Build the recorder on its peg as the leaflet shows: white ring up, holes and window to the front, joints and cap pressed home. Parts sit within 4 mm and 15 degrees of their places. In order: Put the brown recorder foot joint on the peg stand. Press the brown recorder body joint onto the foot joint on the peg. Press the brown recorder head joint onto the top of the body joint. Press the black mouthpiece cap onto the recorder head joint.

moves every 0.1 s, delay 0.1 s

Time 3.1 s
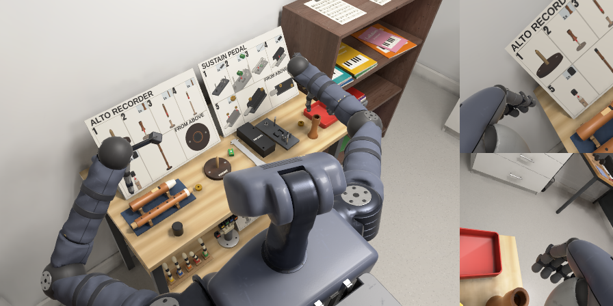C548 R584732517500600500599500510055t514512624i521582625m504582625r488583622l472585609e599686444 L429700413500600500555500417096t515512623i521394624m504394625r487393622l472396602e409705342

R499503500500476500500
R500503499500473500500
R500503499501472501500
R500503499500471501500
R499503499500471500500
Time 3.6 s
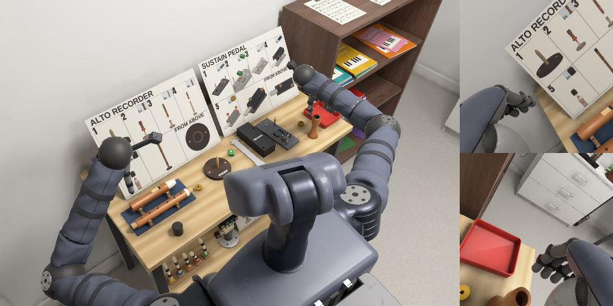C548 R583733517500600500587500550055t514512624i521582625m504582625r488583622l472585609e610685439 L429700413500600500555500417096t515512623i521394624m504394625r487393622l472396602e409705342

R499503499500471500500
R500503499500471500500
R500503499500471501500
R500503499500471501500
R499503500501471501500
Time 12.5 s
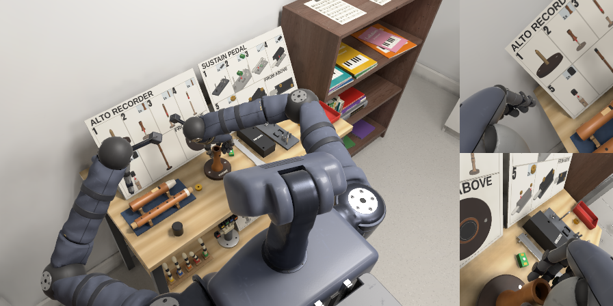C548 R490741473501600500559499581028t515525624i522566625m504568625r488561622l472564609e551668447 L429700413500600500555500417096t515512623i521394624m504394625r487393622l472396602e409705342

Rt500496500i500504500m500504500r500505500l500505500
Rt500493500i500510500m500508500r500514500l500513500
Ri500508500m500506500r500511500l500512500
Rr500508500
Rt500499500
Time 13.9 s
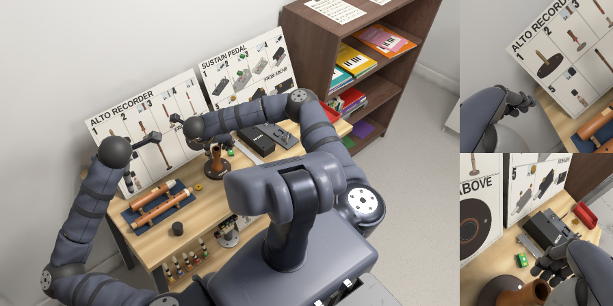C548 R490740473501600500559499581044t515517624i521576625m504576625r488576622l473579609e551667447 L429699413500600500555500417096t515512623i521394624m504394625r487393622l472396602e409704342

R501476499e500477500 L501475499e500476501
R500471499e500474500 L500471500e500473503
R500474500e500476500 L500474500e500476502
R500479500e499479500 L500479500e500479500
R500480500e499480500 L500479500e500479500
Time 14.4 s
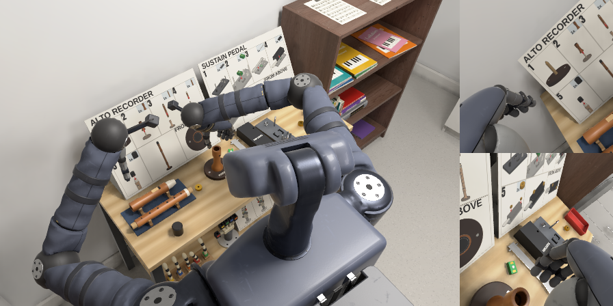C548 R490726473501600500559499581044t515517624i521576625m504576625r488576622l473579609e551652447 L429684413500600500555500417096t515512623i521394624m504394625r487393622l472396602e409689343

R500479500e499479500 L500479500e500479500
R500479500e500479500 L500479499e500479500
R500479500e500480500 L500479499e500479500
R500480500e499480500 L500480500e500480500
R501482500e499481500 L500481500e500481499
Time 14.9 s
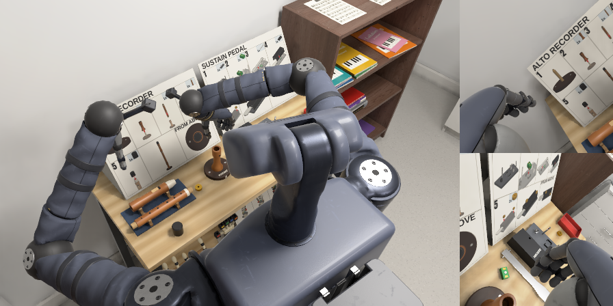C548 R490715473501600500559499581044t515517624i521576625m504576625r488576622l473579609e551643447 L429674413500600500555500417096t515512623i521394624m504394625r487393622l472396602e409679343

R500485500e499483500 L500485500e500483497
R500491500e499489500 L500491500e500489497
L500498500
hold
hold
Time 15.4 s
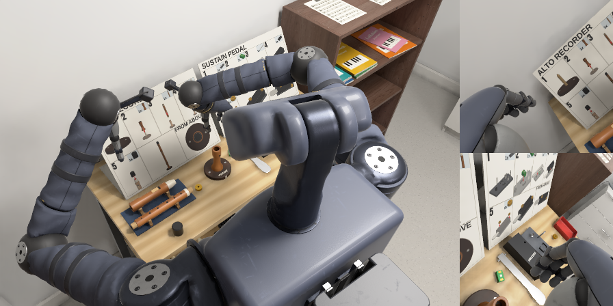C548 R490709473501600500559499581044t515517624i521576625m504576625r488576622l473579609e550636447 L429668413500600500555500417096t515512623i521394624m504394625r487393622l472396602e409672342

hold
hold
R500500499
R498502497499501501500
R493505493497502504500
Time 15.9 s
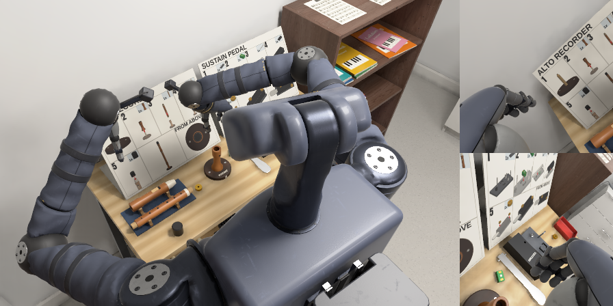C548 R490709473501600500559499581044t515517624i521576625m504576625r488576622l473579609e551636447 L429668413500600500555500417096t515512623i521394624m504394625r487393622l472396602e409672342

R489509488495503508500e498501500
R485512483493505510500e497499499
R480514477491507513500e497501499
R475515471488509516500e495502499
R471515465485512518500e495503499
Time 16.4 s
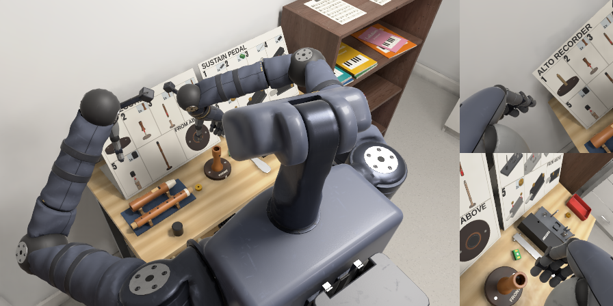C548 R481715463482598488565521573044t515517624i521576625m504576625r488576622l473579609e548637446 L429668413500600500555500417096t515512623i521394624m504394625r487393622l472396602e409672342

R468514461483515519500e495505499
R464511456480519520500e495506499
R461506453477523521500e494504498 Le499498498
R459502451474527520500e494505498
R457497451471531519500e493506498 Le500502501
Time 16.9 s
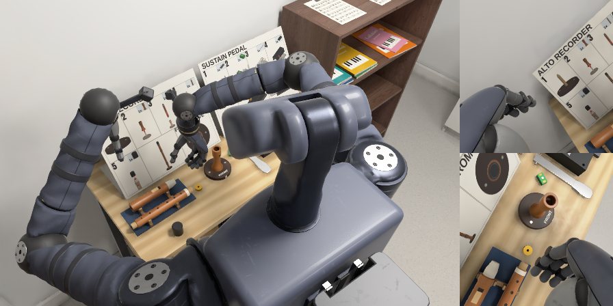C548 R460721439441575469568566532044t515517624i521576625m504576625r488576622l473578609e545640445 L429668413500600500555500417096t515512623i521394624m504394625r487393622l472396602e409672342

R456490454468535517500e493506498 Le501502501
R456485459465538514500e493507498
R458482465463540512500e492508498
R459480473460543509500e493508497 Le500499501
R462480481458544506500e492508497
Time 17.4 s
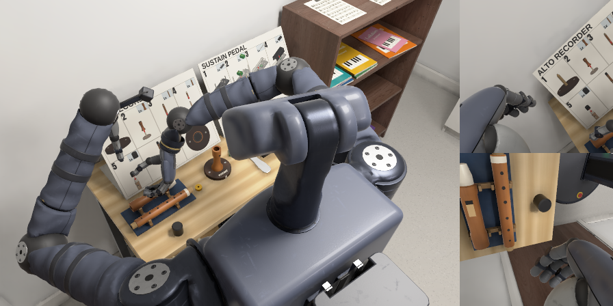C548 R435713417409540489538572443044t515517624i521576625m504576625r488576622l473578609e540643444 L429668413500600500555500417096t515512623i521394624m504394625r487393622l472396602e409672342

R466482490456545503500e493509497
R471487498455546501500e493510497
R476493505455546499500
R482499510456546498500
R489505514457545497500
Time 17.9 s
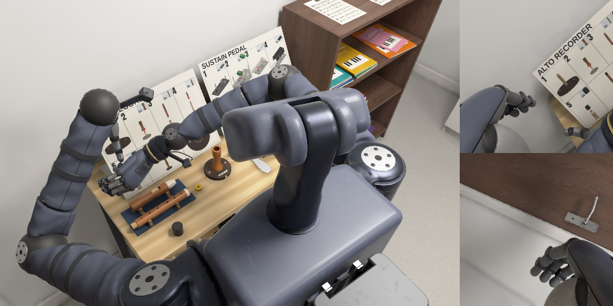C548 R420706415417547530471510405044t515517624i521576625m504576625r488576622l473578609e536646442 L429668413500600500555500417096t515512623i521394624m504394625r487393622l472396602e409673342

R496512515458544495500
R502518515461544494500e491508495
R507522514464543494500e492508495
R513525512468541494500e494507496
R518526509472539493500e494507496
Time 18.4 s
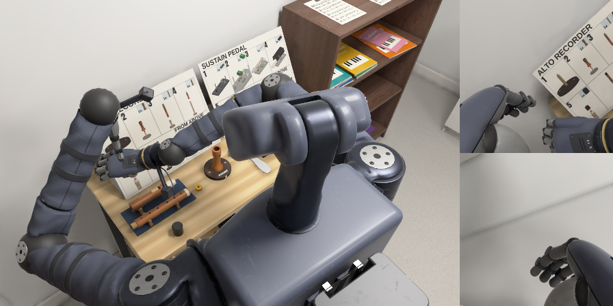C548 R421717424459585533409463480044t515517624i521576625m504576625r488576622l473578609e531652439 L429668413500600500555500417096t515512623i521394624m504394625r487393622l472396602e409672342

R521526506475537492500e494505496
R523525502479534492500e492505495
R523523500483531492500e495505496
R523520498486527493500e494504496
R522517497488524493500e496503497
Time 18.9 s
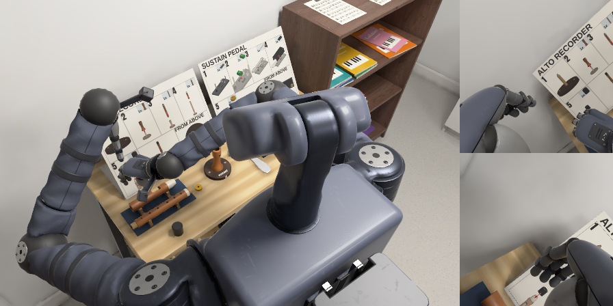C548 R432729425486598514414481547044t515517624i521576625m504576625r488576622l473578609e529654437 L429668413500600500555500417096t515512623i521394624m504394625r487393622l472396602e409672342

R520513497491520493500e495501497
R516510497494515494500e497500498
R512507497496511496500e497501498
R508505498497507497500
hold
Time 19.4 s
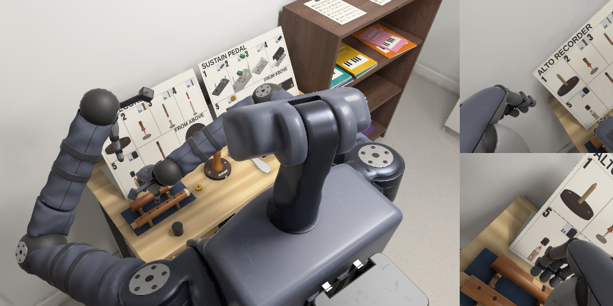C548 R443737423499600501435499576044t515517624i521576625m504576625r488576622l473578609e527656436 L429668413500600500555500417096t515512623i521394624m504394625r487393622l472396602e409672342

R501500500
R500499500500500500500
hold
hold
R500504500
R500510500
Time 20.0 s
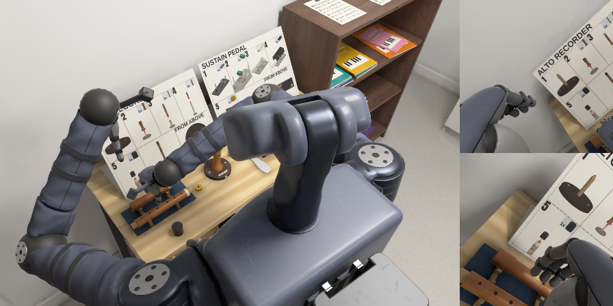C548 R444737423500600500436500577044t515517624i521576625m504576625r488576622l473578609e527656436 L429668413500600500555500417096t515512623i521394624m504394625r487393622l472396602e409672342

R500519500
R501525500t500501500r500499500l500499500
R500528500t500505500i500497500m501499500e495516493
R500528500t500501500i501500500m501500500e494516492
R500525500i501500500m500499500e497516493
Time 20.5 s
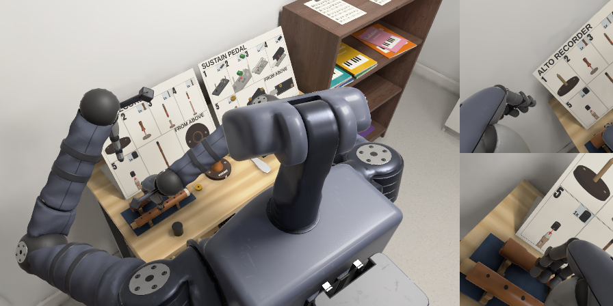C548 R444751423500600500436500577040t515520624i521575625m504576625r488576622l473578609e525664433 L429668413500600500555500417096t515512623i521394624m504394625r487393622l472396602e409672342

R501521500501501500500i500501500e497515493
R500515500e499510495
R500509500e499506497
R500504500e500502499
Rm500502501e499501499
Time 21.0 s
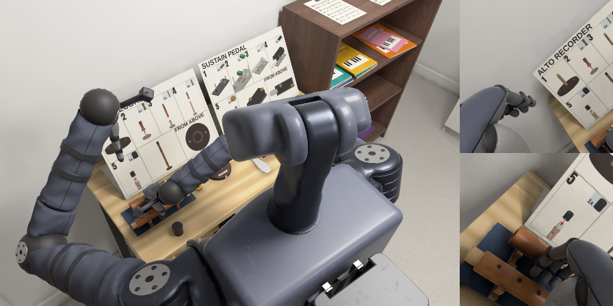C548 R444758423500600501436500577041t515519624i521576625m504574625r488576622l473578609e524669430 L429668413500600500555500417096t515512623i521394624m504394625r487393622l472396602e409672342

R500501501
hold
Rt500504500i500496500m500497500r500495500l500496500
Ri500495500m500496500r500494500l500495500
Rt500504500i500495500m500495500r500494500l500495500
Rt500504500i500495500m500495500r500494500l500495500
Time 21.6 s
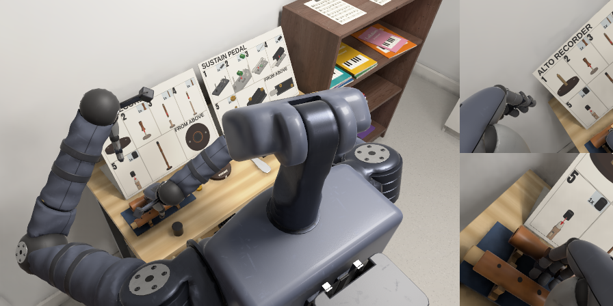C548 R444758423500600501436500577034t515522624i521571625m504571625r488571622l473573609e525669430 L429668413500600500555500417096t515512623i521394624m504394625r487393622l472396602e409672342

Ri500495500m500495500r500494500l500495500
Rt500504500i500495500m500495500r500494500l500495500
Rt500504500i500495500m500495500r500499499l500495500
Rt500504500i500495500m500501500l500495500
Rt500504499i500497499m500498499r500498499l500495500
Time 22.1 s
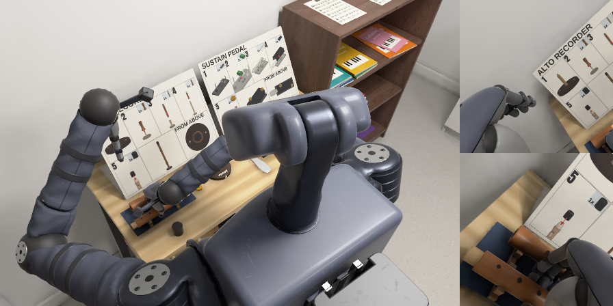C548 R443758424500600501436500577024t515526624i521565626m504565626r487565622l472566609e525669430 L429668413500600500555500417096t515512623i521394624m504394625r487393622l472396602e409672342

Rt501516496i500492498m500495498
Rt502527491i499486495m500491497r500497499
Rt503530489i499484494m501490496r500496499
Rt503530489i499483494m501489497l500498500
R500499500m501489496
R500496500r501496499
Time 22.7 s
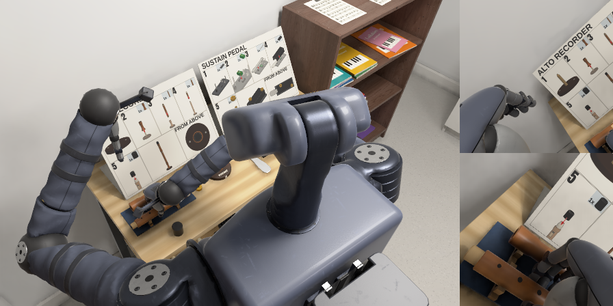C548 R444758423500600501436500577021t515528624i521564625m504564626r487565621l472560609e525669430 L429668413500600500555500417096t515512623i521394624m504394625r487393622l472396602e409672342

R501492500t503530488
R502485500501499500500
R503478502503498500500
R506474505506495499500
R510473508511492498500e511487511
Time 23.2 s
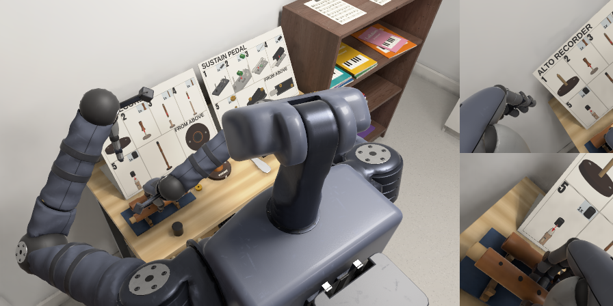C548 R445750424500600504434497575021t516529624i521564625m504564626r488564621l472560609e526665433 L429668413500600500555500417096t515512623i521394624m504394625r487393622l472396602e409672342

R515476512516489498500e514491511
R518479515520486497500e520496512
R521480517523484497500e524501512
R522482517523484497500e523496512
R523483518524484497500
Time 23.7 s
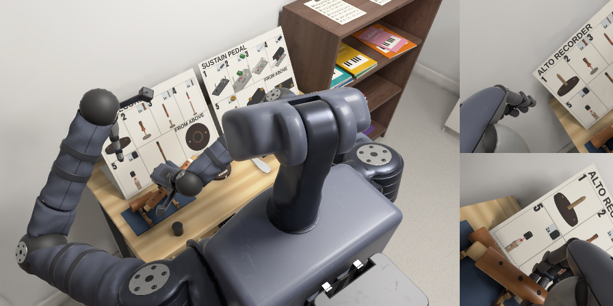C548 R454738433499592538418478552021t517529624i521564625m504564626r488564621l472560609e535661439 L429668413500600500555500417096t515512623i521394624m504394625r487393622l472396602e409672342

R523483519524483496500
R523483519524483496500e524487511
R523483519524483496500e533499510
R524484519524483497500t500529489i500482494e544506510
R525484519524484497500e550509508
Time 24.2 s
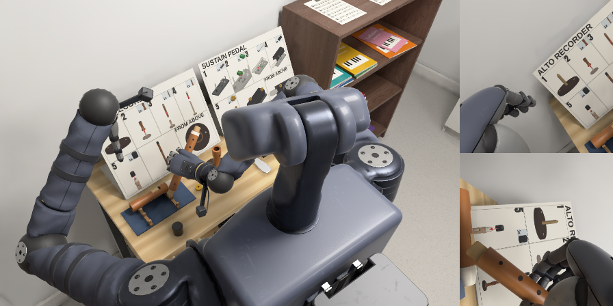C548 R467726446483563576405468506021t517528624i521564626m504564626r488564621l472560609e554657447 L429668413500600500555500417096t515512623i521394624m504394625r487393622l472396602e409672342

R524484520524484497500e553511504
R523484521524483497500e552503502
R524484521524483497500e552499499
R524483521524483497500e552499495
R524484522524483497500e548496493
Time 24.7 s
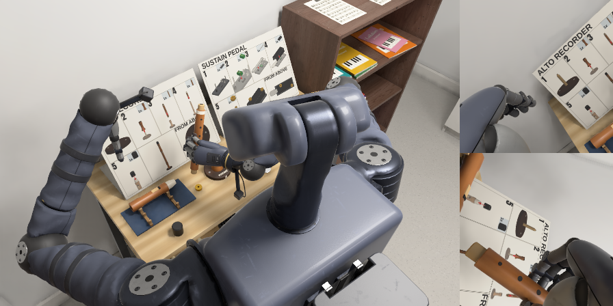C548 R479716458459527587409481464021t516528624i522564626m504564626r488564621l472560609e582659447 L429668413500600500555500417096t515512623i521394624m504394625r487393622l472396602e409672342

R524485522523484497500e543495491
R522489521519487497500e536495491
R520495519515489498500e524495493
R516500516510492499500e515497495
R512503512506496499500
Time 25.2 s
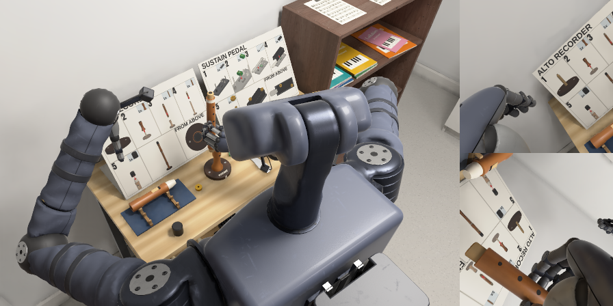C548 R489710469440501580420500440021t516528624i522564626m504564626r488564621l472560609e599656443 L429668413500600500555500417096t515512623i521394624m504394625r487393622l472396602e409672342

R507504507
R504503504
R502502502500500500500
Rt499529488r500498500
hold
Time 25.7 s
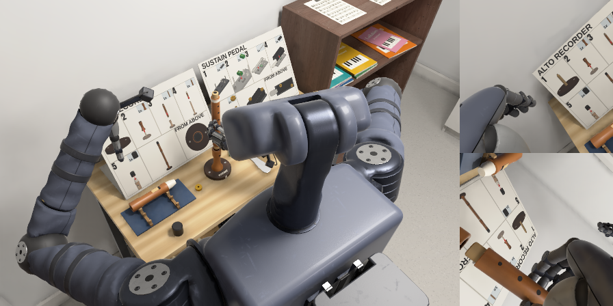C548 R492712471439500579421502439021t516528624i522564626m504564626r488564621l472560609e600656443 L429668413500600500555500417096t515512623i521394624m504394625r487393622l472396602e409672342

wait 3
R499499500
hold
hold
R500499499
hold
R500500500
R500501500501501501500
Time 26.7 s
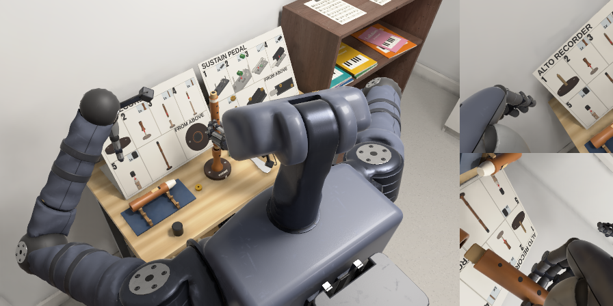C548 R491711471439500580420502439021t515528624i522564626m504564626r488564622l472560609e600656443 L429668413500600500555500417096t515512623i521394624m504394625r487393622l472396602e409672342

R500503500502502501500
R499505500502502501500
R499507500501502501500
R500508500501501501500
R500507500
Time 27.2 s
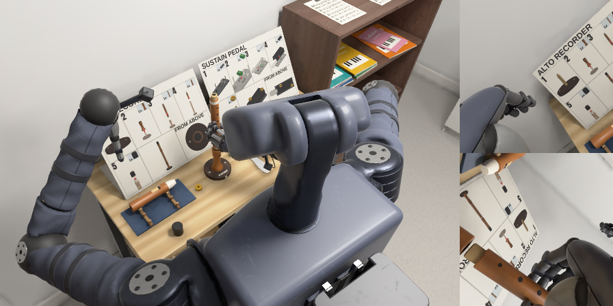C548 R491714471442496581419502442021t515528624i522564626m504564626r488564622l472560609e598659443 L429668413500600500555500417096t515512623i521394624m504394625r487393622l472396602e409672342

R500505499
R500503500
hold
R500502500t502530488m500489495r500496499
hold
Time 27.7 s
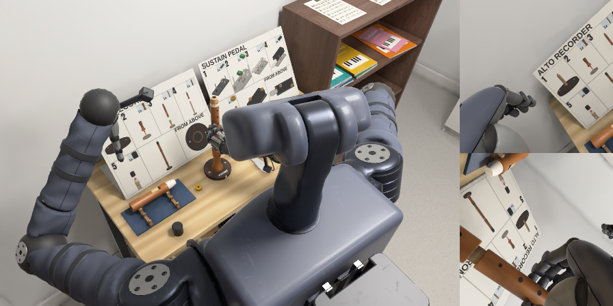C548 R491716471442496581419502442021t515528624i522564626m504564625r487564622l472560609e597660443 L429668413500600500555500417096t515512623i521394624m504394625r487393622l472396602e409672342

hold
R501503500
R501506500
R501508500
R501509500
R501510500
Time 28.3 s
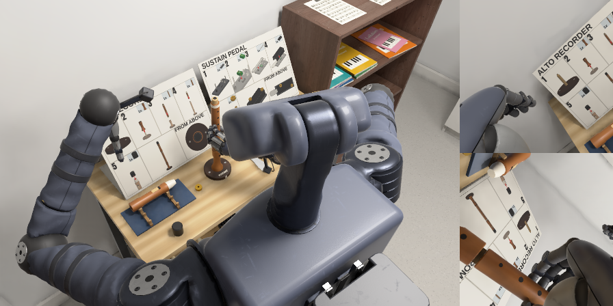C548 R491717471442495581419501442021t515528624i521564626m504564625r487564622l472560609e596661443 L429667413500600500555500417096t515512623i521394624m504394625r487393622l472396602e409672342

R501512500
R501513500
R501512500
hold
R502509500
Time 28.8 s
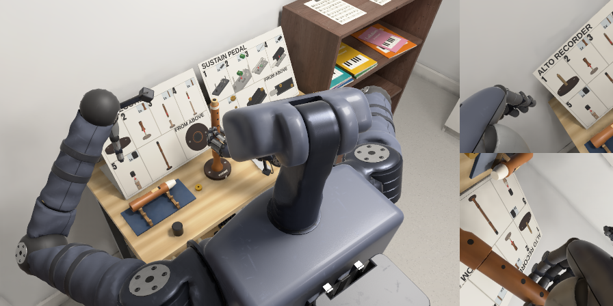C548 R491719471442494581419501442021t512528624i521564625m504564625r487564622l472560609e595663443 L429667412500600500555500417096t515512623i521394624m504394625r487393622l472396602e409672342

R502506500t507530488i499482493
R502503500
R501501500e500497501
R501498500e501496501
R501495500e503496500
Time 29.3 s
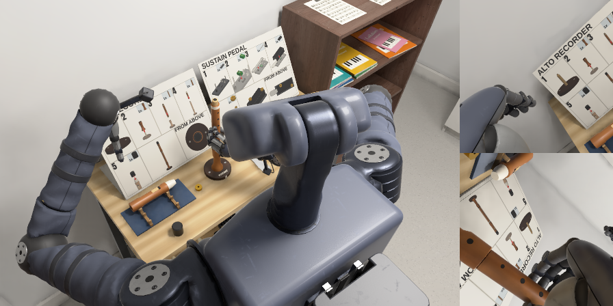C548 R491719471442496581419502442021t514528624i522563625m504564625r487564622l472560609e596662443 L429668413500600500555500417096t515512623i521394624m504394625r487393622l472396602e409672342

R501494499e502496500
R500495499
hold
hold
hold
R499502500t506531488r500498500
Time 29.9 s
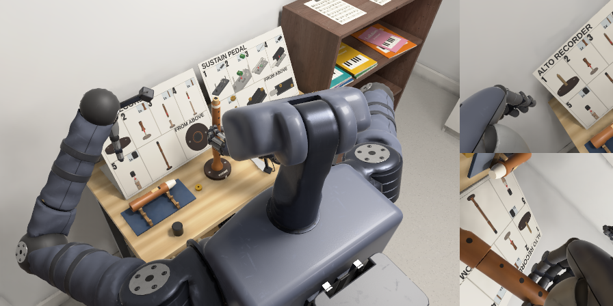C548 R492717471442496581419502442021t514528624i522563625m504564625r487563622l472560609e596660443 L429668413500600500555500417096t515512623i521394624m504394625r487393622l472396602e409672342

R498505500t504524492i499486495m500492497
R498504500t501508498i499495499m500497499r500499500
R499502500t500499500i500501500m500501500r500501500l500501500
Rt500498500i500502500m500502500r500502500l500503500
Rt500498500i500504500m500503500r500504500l500504500
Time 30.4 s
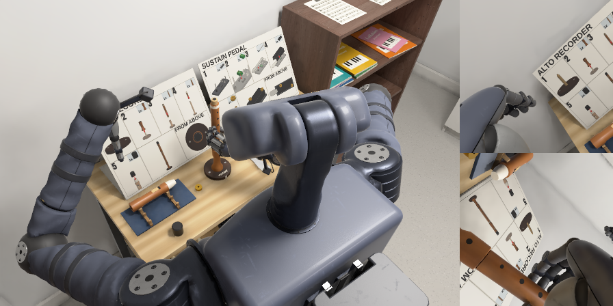C548 R491719471442496581419502442025t514525624i522565626m504565625r487565622l472561609e595661444 L429668413500600500555500417096t515512623i521394624m504394625r487393622l472396602e409672342

Rt500497500i500504500m500504500r500505500l500505500
Rt501496500i500506500m500506500r500507500l500510500
Rt501497500l500510500
Rt501499500
Rl500503500
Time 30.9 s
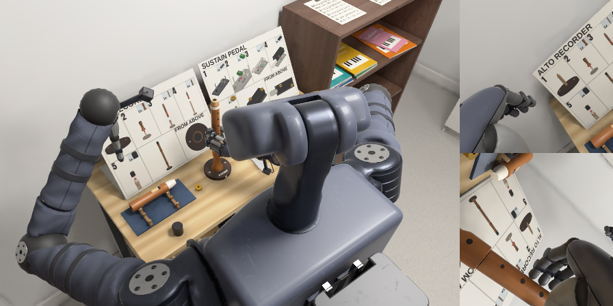C548 R491719471442496581419502442035t515521624i522572626m504571625r487572622l472572609e595662444 L429668413500600500555500417096t515512623i521394624m504394625r487393622l472396602e409672342

Ri499500500
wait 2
R502500497t500492500i500508500m500509500r500508499l500508500
R505500492
R508501487499501500500m500506500l500507500
R508501482497502501500r500502500
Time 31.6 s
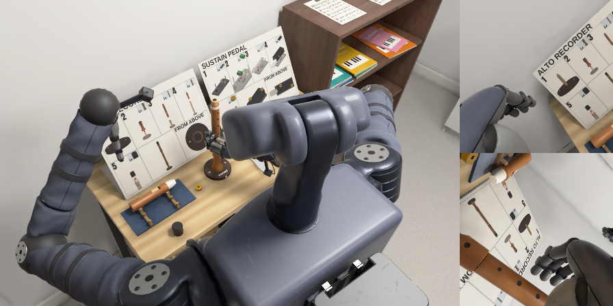C548 R493719468442497582418501442051t515514624i521579626m504580625r487580621l472582609e597662443 L429668413500600500555500417096t515512623i521394624m504394625r487393622l472396602e409672342

R502503479493505502500i500501500
R495505478489508502500
R484506481484511502500e485512502
R475507484480513503500e474515504
R469508486478515504500e467517504
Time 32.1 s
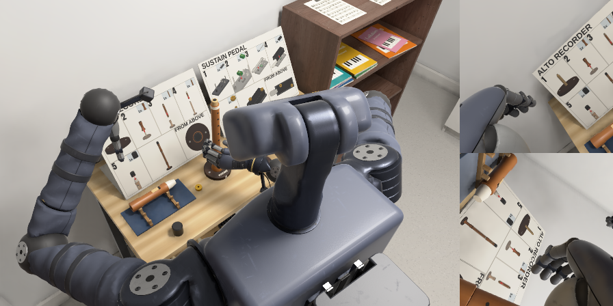C548 R488722458456516589410485458052t515513624i521580626m504580625r487581621l472583609e592668443 L429668413500600500555500417096t515512623i521394624m504394625r487393622l472396602e409672342

R468509486476516503500e463517503
R467509487476516503500e462517501
R467509488476516504500e461516499
R467508489476516504500e461514497
R468508489476516504500e462513495
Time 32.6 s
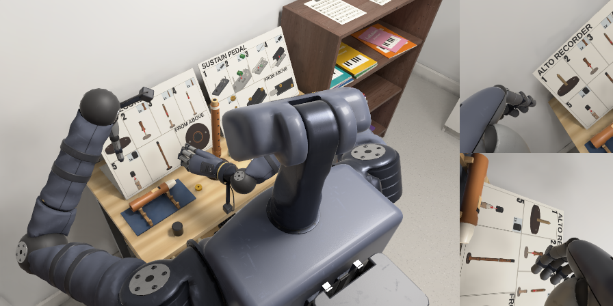C548 R473728452479550584405470494052t515513624i521580626m504580625r487581621l472583609e576675443 L429668413500600500555500417096t515512623i521394624m504394625r487393622l472396602e409672342

R468509489476516504500e463512493
R468509490476515504500
R468509490476515504500
R468509490476516504500
R468508491476516504500
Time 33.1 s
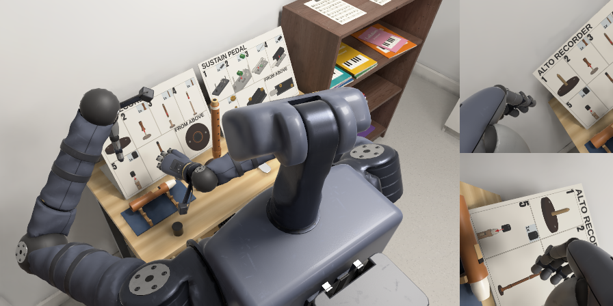C548 R456735445496582557411471536052t515513624i521580626m504580625r487581621l472583609e556682438 L429668413500600500555500417096t515512623i521394624m504394625r487393622l472396602e409672342

R469509491476516504500e467506486
R470509491477515504500
R471509492478515504500
R474509493480513503500
R479507494483511503500
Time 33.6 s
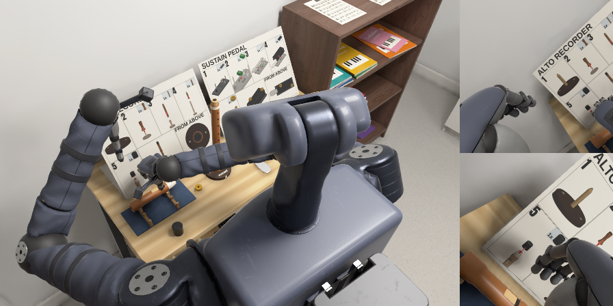C548 R440741438502599516429490569052t515513624i521580626m504580625r487581621l472583609e538686429 L429668413500600500555500417096t515512623i521394624m504394625r487393622l472396602e409672342

R486505496489508503500
R492503498494504502500
R496501499497502501500
hold
hold
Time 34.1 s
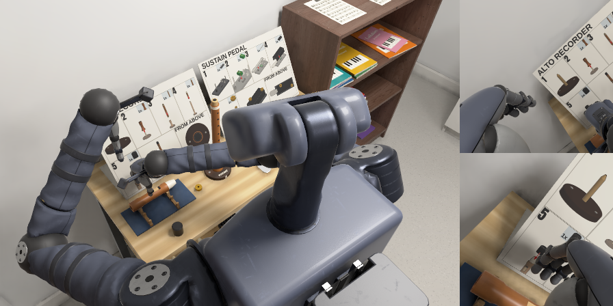C548 R434743436500600500437500577052t515513624i521580626m504580625r487581621l472583609e531687424 L429668413500600500555500417096t515512623i521394624m504394625r487393622l472396602e409672342

hold
hold
R501500501
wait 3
R500504500
R501509499t500503500i500497500m500497500r500497500l500497500
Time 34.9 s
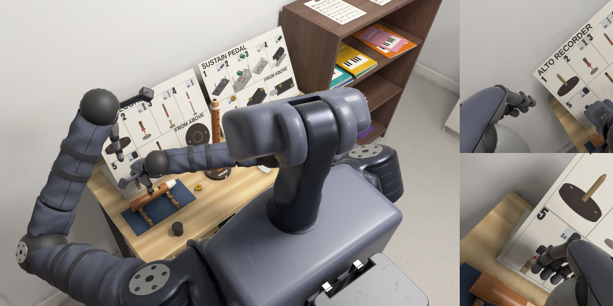C548 R434743436500600500437500577052t515513624i521580626m504580625r487581621l472583609e531687424 L429668413500600500555500417096t515512623i521394624m504394625r487393622l472396602e409672342

R501517498500499499500t501508500i500496500m500498500l500496500
R501522499t500503500i500497500m500497500r500497500l500498500
R500523499t500509499i500495499m500497499l500499500e498505494
R500520500t500498500i500500499m500499500e498504495
R500515500i500501500e498503495
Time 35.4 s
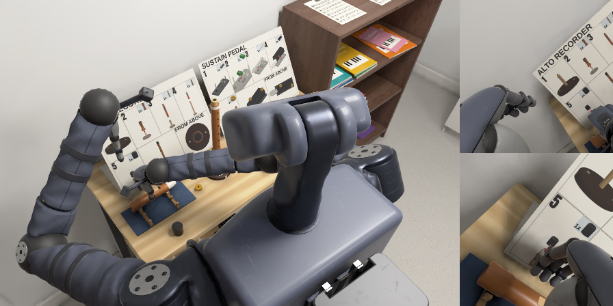C548 R434753436501600500436500577039t515521624i521575625m504576625r487577621l472580609e530691421 L429668413500600500555500417096t515512623i521394624m504394625r487393622l472396602e409672342

R500509500
R500504500
hold
hold
hold
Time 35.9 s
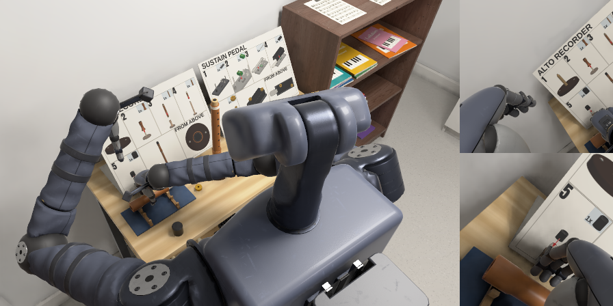C548 R434757436500600500436500577045t515517624i521577625m504577625r487577621l472580609e529691420 L429668413500600500555500417096t515512623i521394624m504394625r487393622l472396602e409672342

Rt500505500i500495500m500495500r500495500l501496500
hold
Ri500495500m500495500r500495500l500496500
Rt500504500i500495500m500495500r500495500l500496500
Ri500495500m500495500r500495500l500496500
Rt500504500i500495500m500495500r500495500l500496500
